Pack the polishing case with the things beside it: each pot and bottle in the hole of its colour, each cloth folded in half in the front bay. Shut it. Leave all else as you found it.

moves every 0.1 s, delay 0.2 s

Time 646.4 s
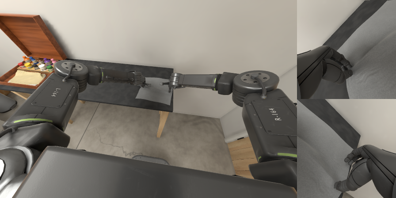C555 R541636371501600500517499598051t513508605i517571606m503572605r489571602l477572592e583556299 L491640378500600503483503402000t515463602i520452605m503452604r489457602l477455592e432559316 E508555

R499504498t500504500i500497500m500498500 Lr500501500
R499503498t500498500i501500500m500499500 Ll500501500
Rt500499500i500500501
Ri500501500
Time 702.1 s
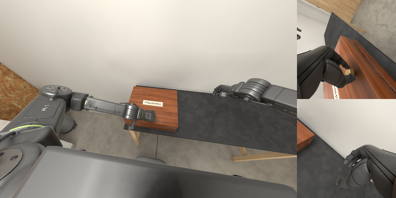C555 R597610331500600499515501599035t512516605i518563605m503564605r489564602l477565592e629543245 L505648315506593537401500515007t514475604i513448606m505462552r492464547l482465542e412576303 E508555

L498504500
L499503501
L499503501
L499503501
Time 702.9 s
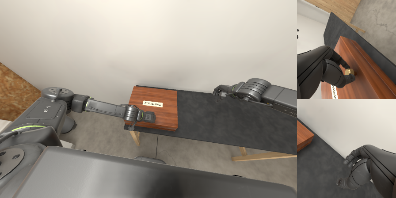C555 R597610331500600499515501599035t512516605i518563605m503564605r489564602l477565592e629543245 L505651315506593537401500515007t514475604i513448606m505462552r492464547l482465542e412578303 E508555

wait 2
L499500500
hold
Lt500471487i507534481
L499500500
L499500499
hold
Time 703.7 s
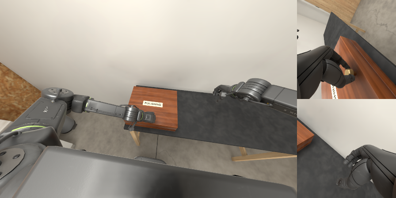C555 R597610331500600499514501599035t512516605i518563605m503564605r489564602l477565592e629543245 L505651315506593537401500515007t513475604i513448606m505462552r492464547l482465542e412578302 E508555

hold
hold
hold
hold
Lt501478492i504523489
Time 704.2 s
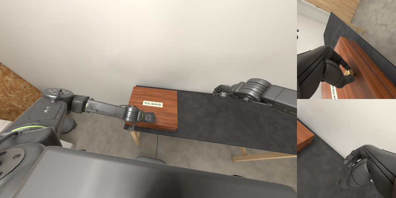C555 R597610331500600499515501599035t512516605i518563605m503564605r489564602l477565592e629543245 L505651314506593537401500515006t512475604i513450605m505462552r492464547l482465542e412578302 E508555

Lt500493498i501507498
Lt500501500i500499500
Lt500501500i500499500
Lt500501500i500499500
Lt500502500i500499500
Lt500506499i500494499m500501502r500500501l500500501
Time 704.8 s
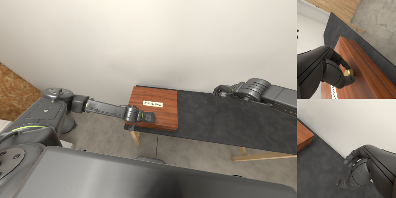C555 R597610331500600499514501599035t512516605i518563605m503564605r489564602l477565592e629543245 L505651314506593537401500515010t512477604i513447606m505462552r492464547l482465542e412578302 E508555

Lt500511500i499488499m500501506r500501503l500501503
L499499499t500514500i499483499m500502506r500502506l501502505
Lt500516501i499483500m500501506l500501503
Lt500516500i500485500m500500504r500500503l501502503
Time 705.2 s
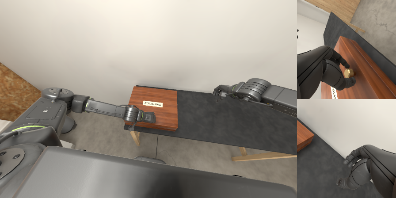C555 R597610331500600499515501599035t512516605i518563605m503564605r489564602l477565592e629543245 L505651314505593537401500515018t512483604i513441605m505463555r492465548l481465543e412578302 E508555

Lt500510500m500499503r500500503l501501502
Lr500500502l501501502
Lm500500501r500500502
Lm500500501l500500501
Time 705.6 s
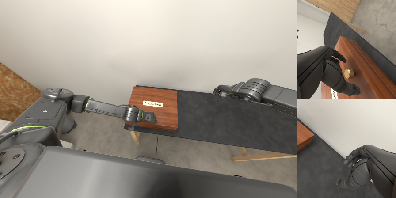C555 R597610331500600499515501599035t512516605i518563605m503564605r489564602l477565592e629543245 L505651314505593537401500515046t512501605i512421605m505464561r492466553l482467548e412578302 E508555

hold
Ll500500501
hold
L499499499
L499496499
L498492499
L497484498
L496475496
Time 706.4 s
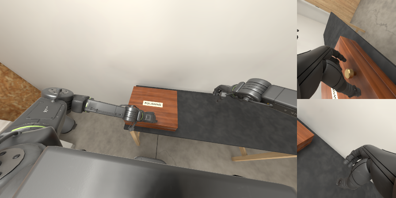C555 R597610331500600499515501599035t512516605i518563605m503564605r489564602l477565592e629543245 L505651314505593537401500515048t512502604i513420605m505463562r492466555l482468550e412578302 E508555

L493465494
L489457492
L483450493
L477447494
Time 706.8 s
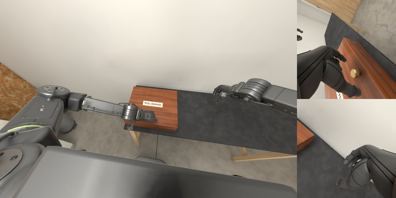C555 R597610331500600499514501599035t512516605i518563605m503564605r489564602l477565592e629543245 L504644314506593537401500515048t512502604i513420605m505463562r492466555l482468550e410574302 E508555

L471447496
L468450497
L467456499
L468462501
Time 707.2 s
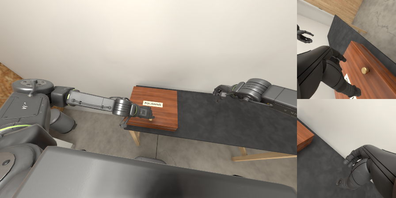C555 R597610331500600499514501599035t512516605i518563605m503564605r489564602l477565592e629543245 L498629312506593537401500515048t512502604i513420605m505463562r492466555l482468550e402564300 E508555

R499499499 L472472502
L478481502e483478483
L487489501e491488490
Le497494496
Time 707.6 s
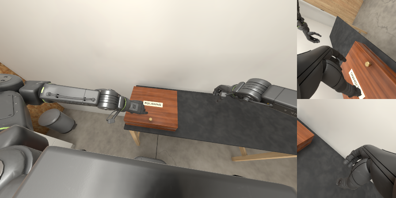C555 R597610331500600499514501599035t512516605i518563605m503564605r489564602l477565592e630543245 L488616312506593537401500515048t512502604i513420605m505463562r492466555l482468550e392553293 E508555

hold
hold
hold
hold
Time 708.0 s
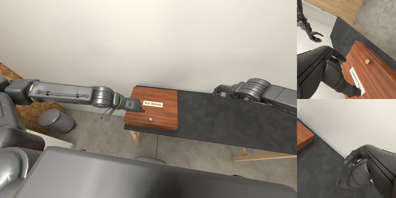C555 R597610331500600499514501599035t512516605i518563605m503564605r489564602l477565592e630543245 L485614313506593537401500515048t512502604i513420605m505463562r492466555l482468550e390550291 E508555

hold
L499500498
hold
hold
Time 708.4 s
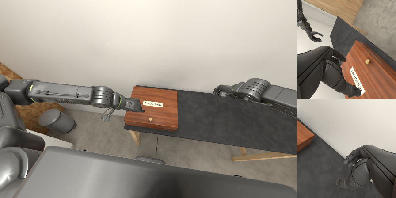C555 R597610331500600499515501599035t512516605i518563605m503564605r489564602l477565592e629543245 L485614313505593537401500515048t512502604i513420605m505463562r492466555l482468550e390550291 E508555

L499500499
hold
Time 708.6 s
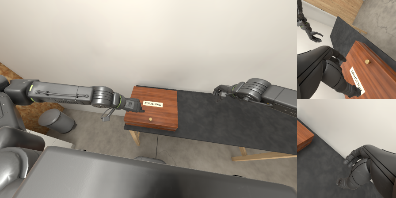C555 R597610331500600499515501599035t512516605i518563605m503564605r489564602l477565592e629543245 L485614313505593537401500515048t512502604i513420605m505463562r492466555l482468550e390550290 E508555

hold
hold
hold
hold
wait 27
done
